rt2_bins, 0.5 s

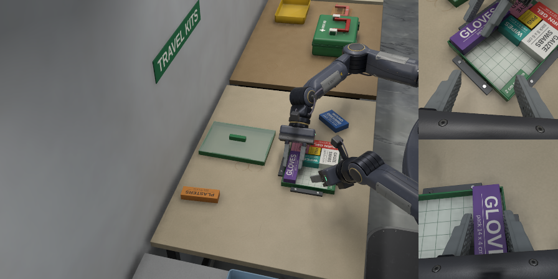R 528 113 42, 1 73 -69, 100 -2 -1, 38. L 421 201 101, 46 -54 -71, -76 -65 0, 65. Base. Camera 398 1289 1117, 25 -73 -63, -96 -28 -6

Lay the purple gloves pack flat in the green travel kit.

0 131 128 123 128 128 128 133 128 128 128 128 128 128 103 128 128 128
